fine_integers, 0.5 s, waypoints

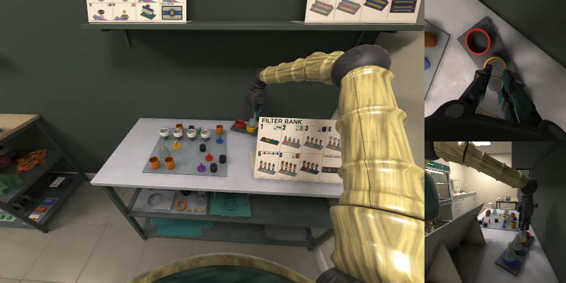R 928 -475 135, 0 0 -100, 0 -100 0, 23. Base. Head -13 40. Camera 133 -20 645, 75 -17 -64, -22 -98 0
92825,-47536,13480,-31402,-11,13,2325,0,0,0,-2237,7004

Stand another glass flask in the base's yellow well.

92806,-47499,12136,-31407,-7,10,1694,0,0,0,-2235,7004
